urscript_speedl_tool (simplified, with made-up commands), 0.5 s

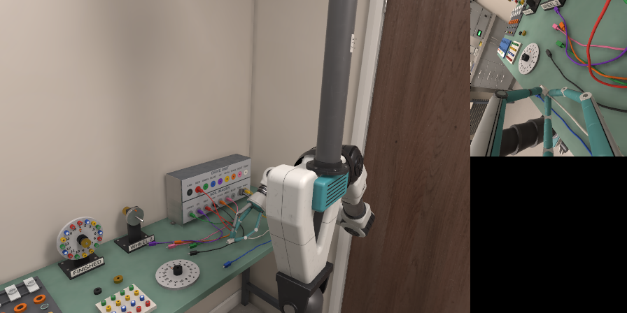R 12 658 1057, -54 67 -51, 49 74 46, 12, tips 0 -22 199, 8 2 198, -6 2 198. Base. Camera 716, 1 29 96, 100 -2 0

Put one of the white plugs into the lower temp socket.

speedl(in_tool([0.097, 0.092, -0.166, 0.01, 0.66, 0.60]), a=5)
rq_move(219)
set_thumb([0.000, 0.000, 0.000])
set_index([0.000, 0.000, 0.000])
set_middle([0.000, 0.000, 0.000])
set_base([0.000, 0.000, 0.000])
